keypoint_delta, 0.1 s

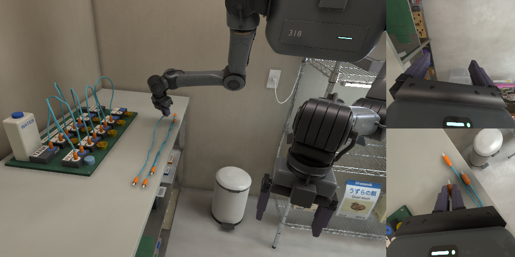R -109 535 1141, 18 88 45, 85 10 -52, 12. L 207 365 321, 0 100 0, 95 0 -32, 94. Base. Camera 590, 3 48 88, 100 -6 0

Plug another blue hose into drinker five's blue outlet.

R485472502477515466452517473 L500500500 B500500500
